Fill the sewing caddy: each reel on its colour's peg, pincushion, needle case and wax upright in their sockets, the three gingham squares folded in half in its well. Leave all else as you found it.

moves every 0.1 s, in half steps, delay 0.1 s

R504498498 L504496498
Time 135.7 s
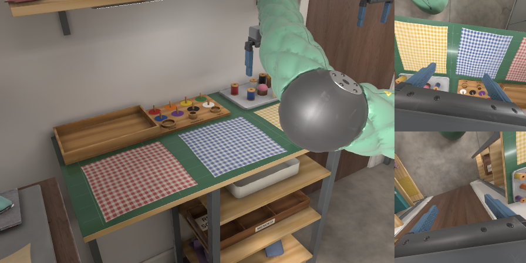C532 R670586581500600500407500462110e795549566 L550590478500600500407500462110e546557353

R506498496502500502500 L508496495500496500500
R509496489508500503500 L513494489500490502500
R516496481515500507500 L521494482500482502500
R522494470519500508500 L530492473502472502500
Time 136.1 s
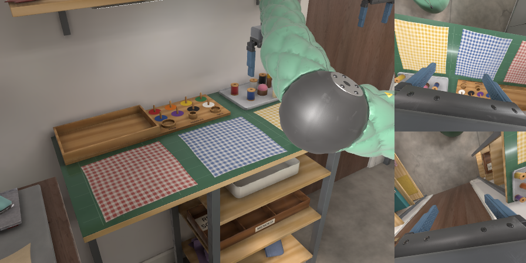C532 R671586579499600504407500462110e796549566 L551590477499600500409499458110e547557352

R525494466523500510500 L534490471502468502500
R525494464525500512500 L534490471502466502500
R525496466525500510500 L536492471500466502500
R523496468523500510500e529488488 L534492471500466502500
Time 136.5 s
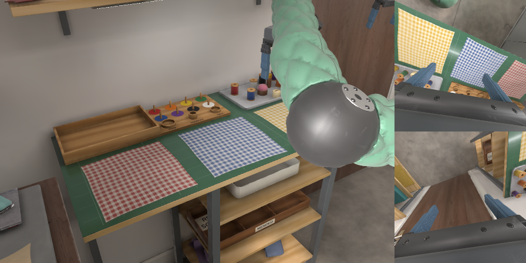C532 R676585572491597522407500462110e805547563 L558589471497600501423499437110e548559347

R523494466523500510500e529486486 L534492471500466502500
R525494464525500510500e529488488 L534490469502466502500
R525492464525500512500e525492488 L536490469502468502500
R525494466525500512500e523492488 L536492471500466502500
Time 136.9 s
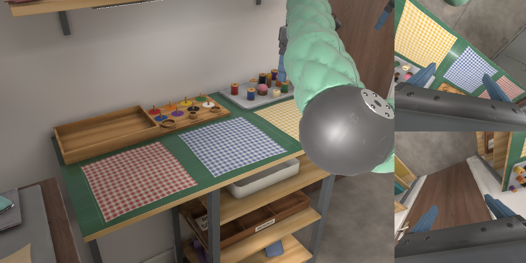C532 R680585565484591539407500462110e813543560 L565588464496600502441499419110e551559342

R525494466523500510500 L534492471500466502500
R523492466523500510500 L534490471500468502500
R525492464525500510500 L536492469502466502500e520482480
R525492464525500510500 L536492469502466502500
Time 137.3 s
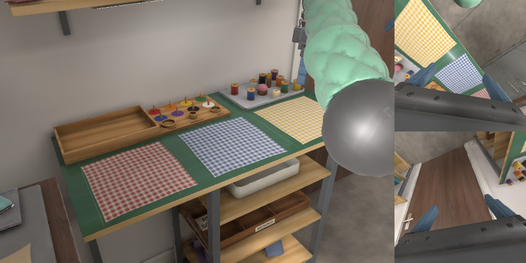C532 R685584558477580555407500462110e819541557 L572587458494600501463499407110e556554336

R525492464525500510500 L534492469502466502500
R525492466523500510500 L534492471500468502500
R523492466523500510500 L534490473500470502500
R522492470521500510500 L530490475500472500500
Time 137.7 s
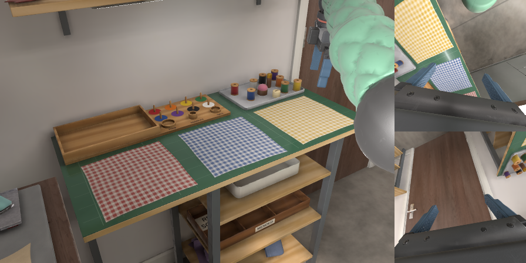C532 R690582550472567569407500462110e824539554 L579586452492600500488499401110e562549329

R518494476515500507500e503490492 L522492480502478500500
R513496483510500505500 L517496487502484500500
R507496489506500503500 L511496491500490500500
hold
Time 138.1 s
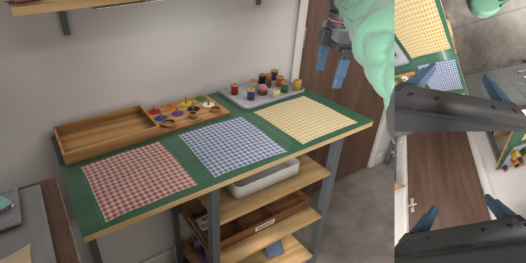C532 R692581545469558576407499462110e825537552 L583585448492600500503500400110e568545325

hold
hold
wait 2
R504496498
R506496496 L506496498
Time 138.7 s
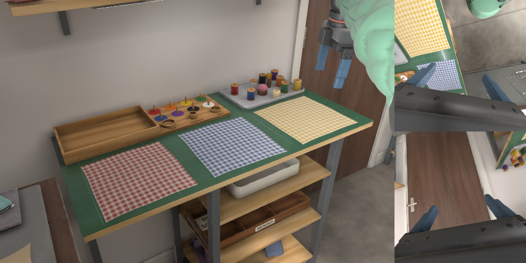C532 R692582545469557576407499462110e825537552 L583585448492600500504500400110e569544324

R506496498 L506494498
hold
hold
hold
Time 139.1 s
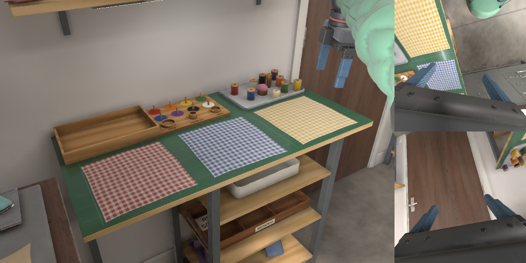C532 R693581545469557576407499462110e826537551 L583584448492600500504500400110e569543324

B500501500
B500505501
B500512501
R500496496 B500520502
B499528503
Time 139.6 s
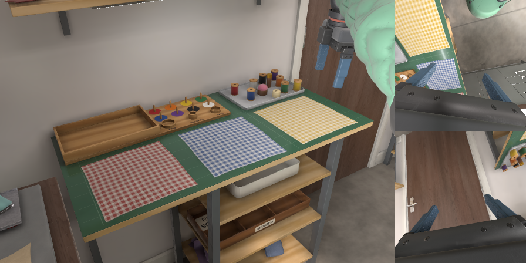C532 R691581544468557576408499462110e823537551 L582584447491600500504500400110e567544323

B499535504
B499541504
B499547505
L502498498 B499551506
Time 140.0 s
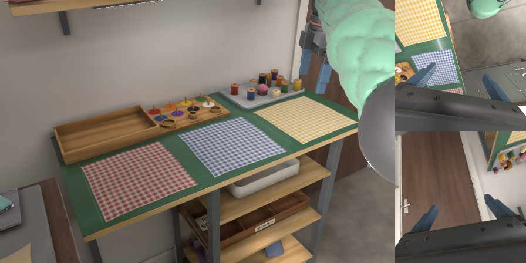C532 R676581538468557575408499461110e808537546 L567584439492600500505500400110e555544315

B499554506
B499557506
B499558506
B499556506
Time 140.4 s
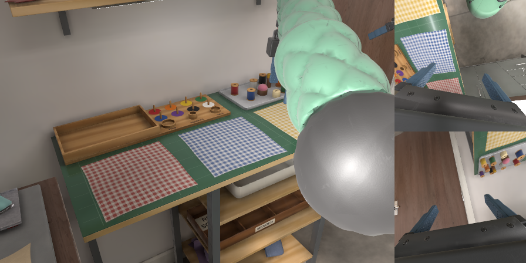C532 R652581527466557575409499459110e784537538 L545584427492600499507500400110e535544303

B499557506
B499554506
B499549506
B499546505
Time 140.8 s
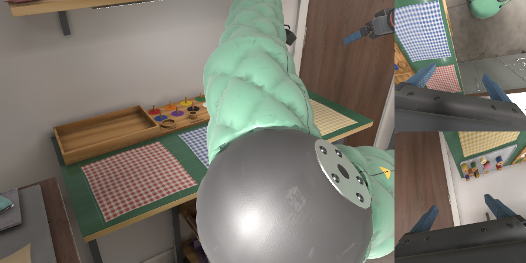C532 R628581516465557574409500458110e760537529 L523584414492600499509500400110e515543290

B500540504
B500533504
B499525503
R506498500500500500500 B499519502
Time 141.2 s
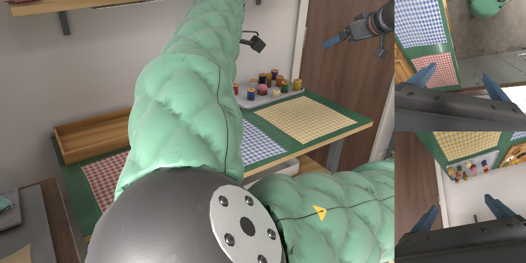C532 R610581508464557574410500456110e743537523 L506584405492600499510500401110e500543281

R506498498 B500510501
hold
hold
hold
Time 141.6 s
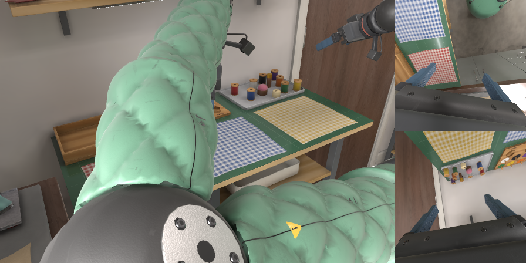C532 R605581506464557574410500456110e738537521 L502584402492600499511500401110e496543278

hold
hold
B500502500
R504498500 B501510502
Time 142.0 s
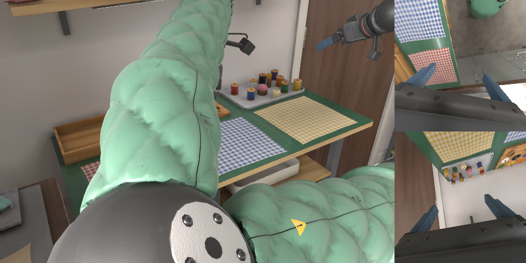C532 R605581506464557574410500456110e737537521 L502584402492600499511500401110e496544277

B502521504
B502531506
B503540508
B504547510
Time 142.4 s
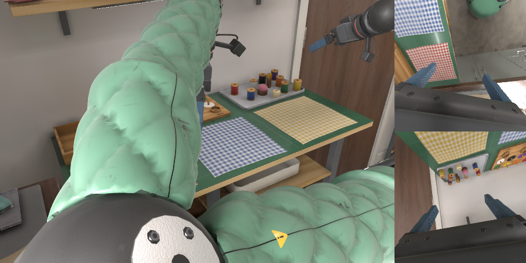C532 R597581503463557573411499455110e727537519 L495584398491600499512500401110e489544273

B504549510
B504551510
B503547509
B503542508
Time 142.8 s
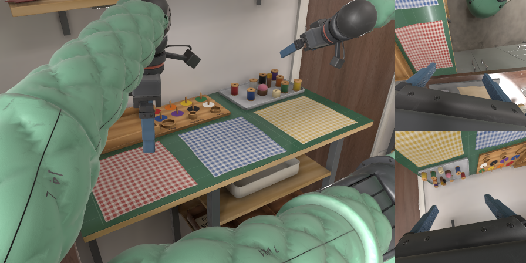C532 R572581493461557572412500453110e703537513 L473585385492600499515500401110e472544260

B502535507
B502524505
B501512503
hold
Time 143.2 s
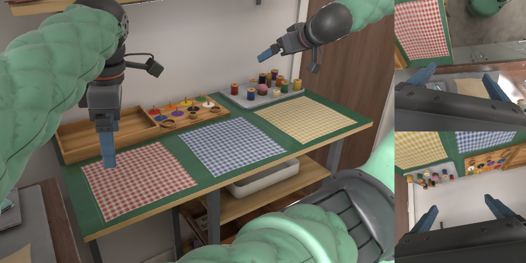C532 R556581485460557571413500451110e688537509 L459584375492600499517500401110e461543251

hold
hold
hold
R494510502496500496496
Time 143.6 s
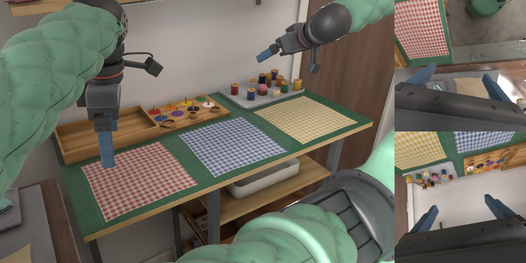C532 R556581486459557571413499451110e687537508 L460584375491600498517500401110e461543251

R495526510489500493488
R494546523481502490500
R490560529475502488492
R487568531473502484500e478536524
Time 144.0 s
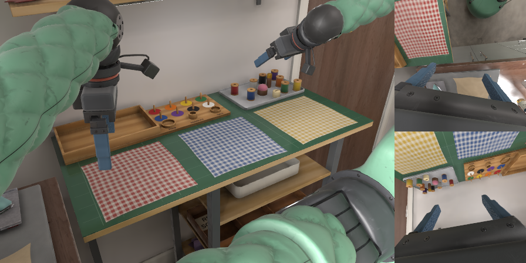C532 R554587488463565566413500451098e685540511 L459584375492600499517500401110e460543250

R484566529473502484492e476532522
R482560530473502484500
R481554536475502484491 L504496498
R480550544475500486500
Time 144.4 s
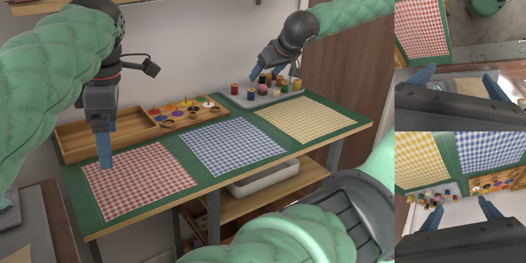C532 R550602495472581552412500453082e681548516 L459584375492600499517500401110e461544250

R476544550477500488491
R474536554479500490500e471530516
R471532559479500490494e465526515
R470526555481500490500
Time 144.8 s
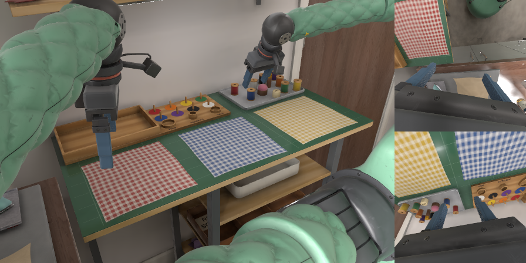C532 R545612506481591536412500453064e676555520 L459584375492600499517500401110e461543250

R474520548485500491497
R483512538490500495500
R492508523494500497500
R497502510
